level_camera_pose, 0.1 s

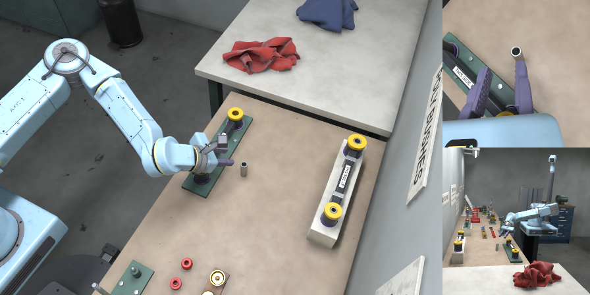R -9 740 500, 77 56 30, 36 1 -93, 33. Camera 843, -3 80 59, 100 4 0
R498685375577556530536501407033

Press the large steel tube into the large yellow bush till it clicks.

R506687375577556530536500407033
